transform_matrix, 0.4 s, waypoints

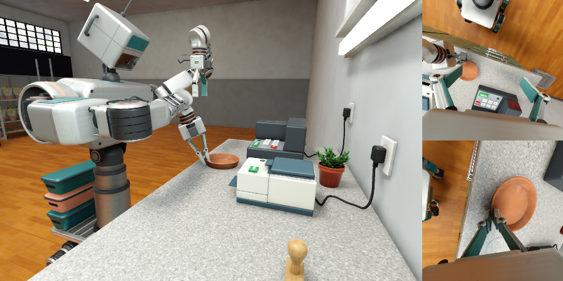R 486 65 22, 34 19 -92, 80 46 39, 7. L 392 221 276, 2 0 -100, -13 99 -1, 143. Camera 828 -781 320, -34 91 -23, 93 36 1
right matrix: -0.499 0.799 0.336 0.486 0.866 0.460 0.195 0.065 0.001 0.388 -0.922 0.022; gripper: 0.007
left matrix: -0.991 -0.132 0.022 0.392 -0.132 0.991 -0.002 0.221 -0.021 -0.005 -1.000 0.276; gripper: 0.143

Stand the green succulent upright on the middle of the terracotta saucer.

right matrix: -0.499 0.811 0.306 0.473 0.866 0.466 0.180 0.051 0.004 0.355 -0.935 0.084; gripper: 0.027
left matrix: -0.974 -0.079 0.212 0.486 -0.082 0.997 -0.005 0.191 -0.211 -0.023 -0.977 0.240; gripper: 0.108
